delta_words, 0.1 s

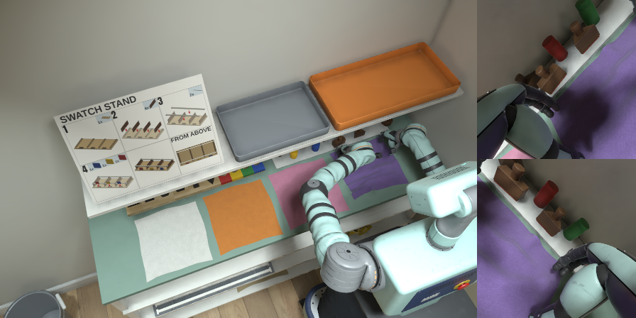R 551 1413 920, 3 100 -7, -35 7 94, 59, tips 13 3 104, 17 75 105, 3 75 105. L 377 1413 856, 3 100 -7, 34 -8 -94, 60, tips 13 -3 105, 18 -75 105, 3 -76 105. Base. Camera 1449, -3 85 53, 100 4 0

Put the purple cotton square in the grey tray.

R right 5 up 1 near 10 tipaway 1 tipleft 1 close 10t500512500i500492500m500495500 L right 3 up 2 near 10 tipaway 1 tipleft 1 close 11t500497500i500506500m500505500 B500500500
